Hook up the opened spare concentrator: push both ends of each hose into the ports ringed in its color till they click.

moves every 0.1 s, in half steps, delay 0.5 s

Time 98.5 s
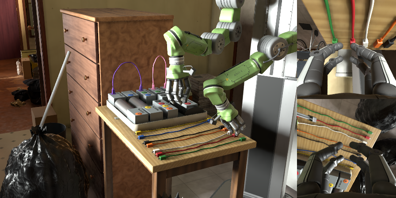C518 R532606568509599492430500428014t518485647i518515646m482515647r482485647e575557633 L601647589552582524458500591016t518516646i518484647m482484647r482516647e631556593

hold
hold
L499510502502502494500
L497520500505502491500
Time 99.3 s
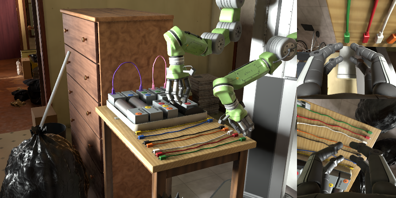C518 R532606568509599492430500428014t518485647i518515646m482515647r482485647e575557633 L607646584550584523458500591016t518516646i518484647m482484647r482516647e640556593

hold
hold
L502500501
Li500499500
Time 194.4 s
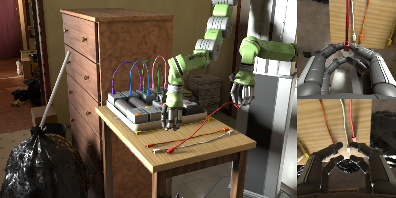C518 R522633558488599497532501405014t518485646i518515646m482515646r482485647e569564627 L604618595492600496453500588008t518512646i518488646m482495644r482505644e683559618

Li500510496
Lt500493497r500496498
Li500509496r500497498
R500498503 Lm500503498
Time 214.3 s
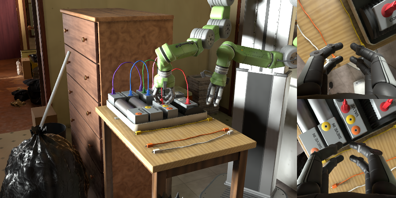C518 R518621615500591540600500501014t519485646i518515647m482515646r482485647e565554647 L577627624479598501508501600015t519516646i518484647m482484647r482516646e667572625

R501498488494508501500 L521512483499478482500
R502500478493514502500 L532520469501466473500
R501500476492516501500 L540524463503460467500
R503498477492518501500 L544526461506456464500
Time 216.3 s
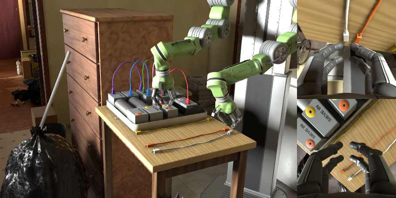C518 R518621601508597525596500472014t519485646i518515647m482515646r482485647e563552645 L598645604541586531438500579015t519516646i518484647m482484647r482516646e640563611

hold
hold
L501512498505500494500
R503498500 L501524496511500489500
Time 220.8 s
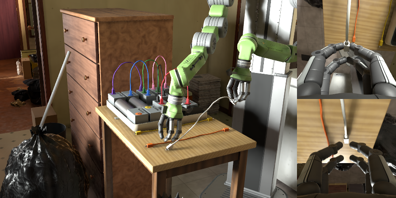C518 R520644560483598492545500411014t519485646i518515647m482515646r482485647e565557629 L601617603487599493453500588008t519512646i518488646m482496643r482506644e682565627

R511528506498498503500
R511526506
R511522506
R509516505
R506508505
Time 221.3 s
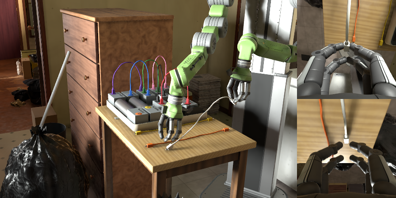C518 R520644560483598491545500411014t519485646i518515647m482515646r482485647e565557630 L601617603487599493453500588008t519512646i518488646m482496643r482506644e683565627

hold
hold
hold
hold
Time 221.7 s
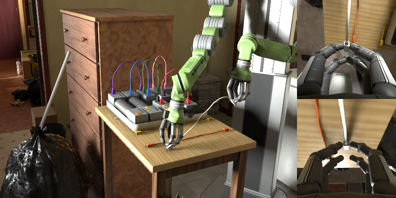C518 R522650560482598490546500411014t519485646i518515647m482515646r482485647e566559630 L601617603487599493453500588008t519512646i518488646m482496643r482506644e683565627

hold
R500498503
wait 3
Rt500505500i500494500m500496500r500506500
hold
Ri500494500m500496500
Rt500505500i500494499m500495500r500506499
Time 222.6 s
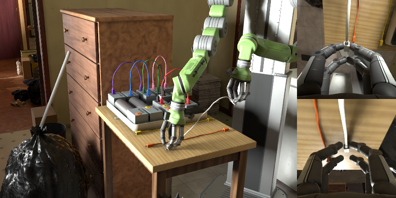C518 R523651561482598490546500411014t519485646i518515647m482515646r482485647e567560631 L601617603487599493453500588008t519512646i518488646m482496643r482506644e683565627

Rt499500500i500499499m500495500r500506500
Rm500495500
Rt500499499m500495500r500505500
Rm500494500r500506500
Rm500494499r500506499
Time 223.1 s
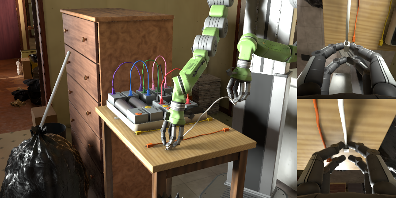C518 R523651561482598490546500411006t519489647i518511648m482511646r482490647e567560631 L601617603487599493453500588008t519512646i518488646m482496643r482506644e683565627

Rm500495499r500503499
Rt500506498i500490496m500488494r500512494
Rt500511496i500484493m500482491r500518490
R499486504t500508497i500488495m500485492r500516492 L502508501501500498500
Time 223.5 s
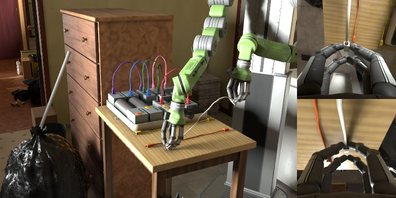C518 R523651561482598490546500411007t518488647i518511647m482508647r482494648e567560631 L601617603487599493453500588008t519512646i518488646m482496643r482506644e683565627

R497466510502502497500t500508497i500488495 L499524502502500494500
R492440517503504492500m500484493r500516492 L499546502506500489500
R490418523506506489500t500509496i500486494m500483492r500518491 L496564502508500483500
R487404526508508486500t500511495i500483492m500480490r500520489 L496576502509500482500
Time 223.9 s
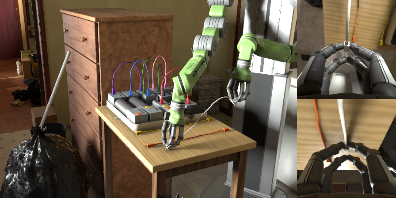C518 R523651561482598490546500411004t519489646i518509646m482507648r482495648e567560631 L601617603487599493453500588008t519512646i518488646m482496643r482506644e683565627

R487398526507508485500t500513494i500481490m500478488r500523487 L496580502510500480500
R487400526507508485500t500515493i500478489m500475486r500525485 L497582500510500480500
R488400529507510485500t500516492i500476487m500473484r500527483e479458501 L497584500509500482500e469508491
R491414524507508488500t500517491i500475486m500472483r500528482e480462497 L498578503508500486500
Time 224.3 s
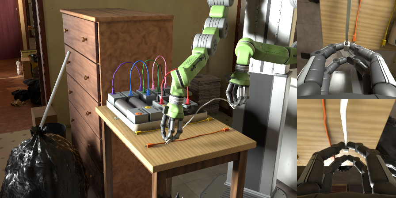C518 R522643563485598492545500411003t519490646i518509646m482506648r482496648e566559633 L601623603493600496453500588008t519512646i518488646m482496643r482506644e680566626

R494440518506504489500 L499564502506500489500
R497466510505502494500 L500542500
L502518501501500498500
hold
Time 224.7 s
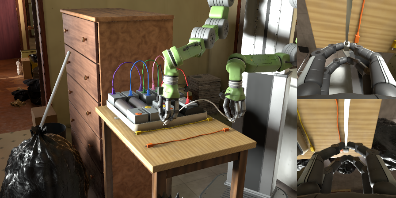C518 R519623568494600497539499408002t519490646i518508646m482506647r482496647e564551635 L600641603508600504453500588008t519512646i518488646m482496643r482506644e670569623

L502498501
R503498502 L502498501499500502500
hold
L502500501
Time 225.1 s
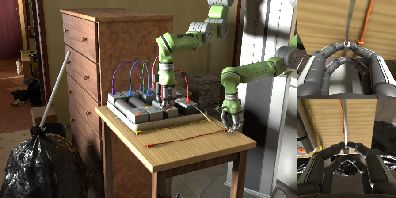C518 R517612571499600500536500407002t519491646i518508646m482506647r482496647e561545635 L600652604514599508453500588008t519512646i518488646m482496643r482506644e662571621

hold
Lt500492497i500513495m500509496r500491496e498514499
L500498500t500500501i500501500m500501500r500499500
Lt500501500i500499500m500499500r500501500
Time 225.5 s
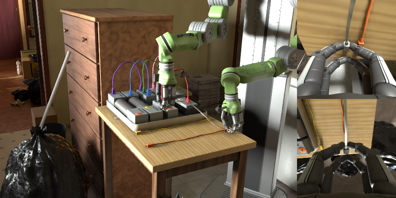C518 R518612571500600500536500407002t519491646i518508646m482506647r482496647e561545635 L600652604514599508453500588008t519512646i518488646m482496643r482506644e662571621

L500498500t500501500i500498500m500498500r500501500
L498498499t500502499i500498499m500498499r500502499
Lt500502499
L495496496i500499500m500499500r500502500
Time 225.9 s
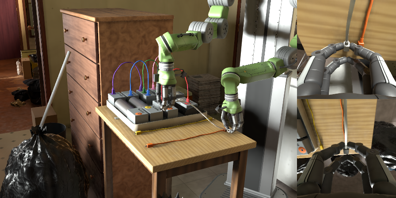C518 R518612571500600500536500407002t519491646i518508646m482506647r482496647e561545635 L600652604514599508453500588009t519512646i518487646m482495644r482507644e662572621

L491494495t500501500m500495501r500504501
L489494494i500499501m500493503r500505502
Lm500492502r500506502
Lt500501501i500499500m500494502
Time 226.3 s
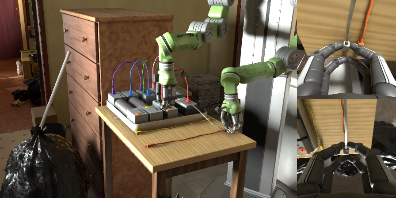C518 R518612571500600500536500407002t519491646i518508646m482506647r482496647e561545635 L599652603514599508453500588014t519515646i518485646m482493643r482509644e662572621

L502498501r500503501
Lm500498501
hold
Lt500497499i500502500m500502500r500498500
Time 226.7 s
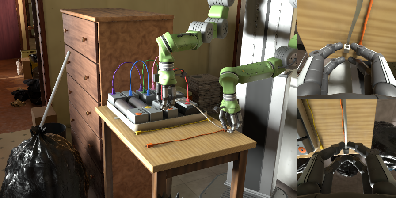C518 R518612571500600500536500407002t519491646i518508646m482506647r482496647e561545635 L597652602514599508453500588016t519516646i518484647m482488645r482513645e660572620

L499498502t500494499i500505500m500505500r500496500
L498496503t500495500
Lt500496500i500505500m500505500r500496500
Lt500496500i500505500m500505500r500496500
Lt500495500i500505500m500505500r500496500
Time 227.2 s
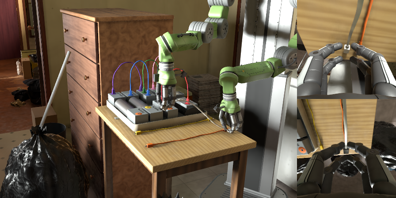C518 R518612571500600500536500407002t519491646i518508646m482506647r482496647e561545635 L597651602514599508453500588018t519517647i518483646m482483647r482516646e660572620

Lt500498500i500505500m500505500r500496500
Lt500501500i500500499m500505500r500496500
Li500500499m500505500r500496500
Lm500505500r500495500
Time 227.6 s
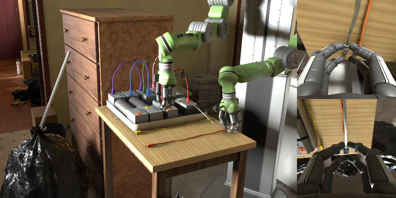C518 R518612571500600500536500407002t519491646i518508646m482506647r482496647e561545635 L597651603514599508453500588007t519511646i518488647m482489646r482512646e659571620

Lm500506500r500495500
Lr500494500
L502496501499500502500m500503499r500495499
L502484501494500511500t500492497i500510496m500511493r500487494
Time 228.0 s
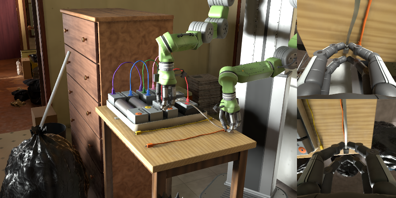C518 R518612571500600500536500407002t519491646i518508646m482506647r482496647e561545635 L597651603514599508453500588006t519511647i518489647m482494647r482508647e660571620

R502498504498502499500 L502466501488500521500t500485493i500520490m500521487r500478487
R499492512500510497500 L501448506483502535500t500481491i500526486m500530481r500471482
R491484524502518494500 L495434509478502541500e591500526
R483472540503532487500e477486510 L488432519480504538500e575500518
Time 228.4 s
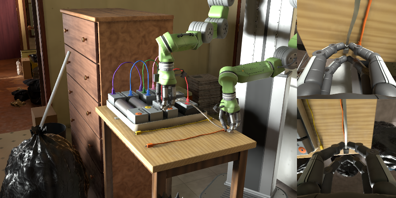C518 R518612571500600500536500407002t519491646i518508646m482506647r482496647e561545635 L597651603514599508453500588006t519511647i518489647m482495649r482507649e660571620

R475466554503546480500e470484519 L479440527484506530500e552498508
R472464562503552477500e469488526 L471446531487506526500e534496502
R472464565502552478500e472488532 L469450529489506524500
R478464567499552479500e479494540 L469450529490506523500
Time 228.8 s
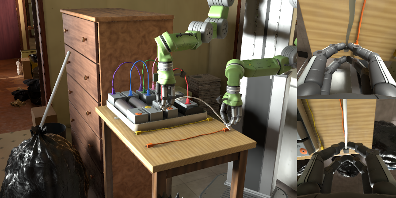C518 R517611572501600500532500405002t519491646i518508646m482506647r482496647e561545636 L596643603496600498453500588002t519508646i518490646m482495647r482505647e669571623

R482460568497552478500e483490545 L466450530490506523500
R488462570495552478500e487492549 L466450530491506524500e509506495
R490460568493552479500e495492552 L463448527490506525500
R492464568493552479500e504492554 L462450526490506525500e502508497
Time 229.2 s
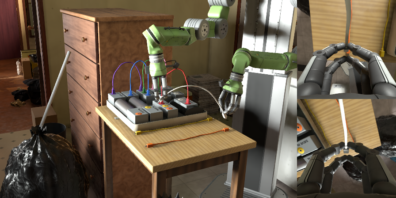C518 R513605583515599500501499400002t519491646i518508646m482506647r482496647e556542640 L590631607475596488456500590002t519508646i518490646m482496647r482505647e682571626

R491460567490552480500e508496555 L460450525491506524500
R495464568488550480500e517504556 L459452523491506524500
R498462567485550483500e524510557 L456450524491508524500
R499460566485552483500e531514555 L455450525491508524500e491506498
